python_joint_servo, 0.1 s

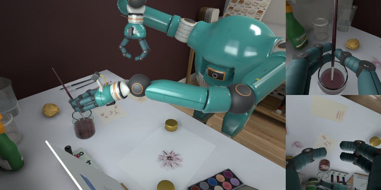R joints 126 85 -63 116 109 -98 -51, 464 -223 211, 12 5 -99, -42 91 0, 22, tips 0 -20 130, 12 19 130, -12 19 131. L joints 110 24 -59 58 -120 27 -77, 759 -181 146, 62 -70 -35, -75 -66 0, 2, tips 0 10 145, 12 -9 147, -12 -9 146. Torso joints 314. Base. Camera 966 380 536, -57 -62 -54, -74 67 1
right.servo_j([2.201, 1.487, -1.104, 2.030, 1.906, -1.714, -0.892])
right.gripper.move(0.022)
right.move_thumb(0.000, -0.020, 0.130)
right.move_index(0.012, 0.019, 0.130)
right.move_middle(-0.012, 0.019, 0.131)
left.servo_j([1.916, 0.414, -1.032, 1.006, -2.097, 0.473, -1.338])
left.gripper.move(0.002)
left.move_thumb(0.000, 0.010, 0.145)
left.move_index(0.012, -0.009, 0.147)
left.move_middle(-0.012, -0.009, 0.146)
torso.move(0.314)
base.move(0.000, 0.000, 0.000)

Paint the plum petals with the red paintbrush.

left.servo_j([1.886, 0.426, -1.037, 1.020, -2.106, 0.453, -1.340])
left.gripper.move(0.000)
left.move_thumb(0.000, -0.004, 0.139)
left.move_index(0.012, 0.003, 0.141)
left.move_middle(-0.012, 0.001, 0.142)
